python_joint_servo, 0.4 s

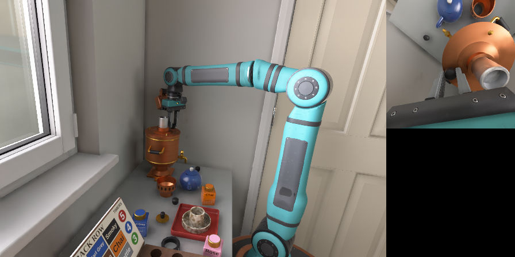R joints 0 -5 103 0 82 8, 606 0 241, 0 0 -100, 14 99 0, 25. Camera -66 806 558, 54 -79 -30, -81 -58 8
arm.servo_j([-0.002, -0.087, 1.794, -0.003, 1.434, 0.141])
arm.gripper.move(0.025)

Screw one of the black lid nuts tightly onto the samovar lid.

arm.servo_j([-0.002, -0.086, 1.797, -0.002, 1.431, 0.211])
arm.gripper.move(0.040)
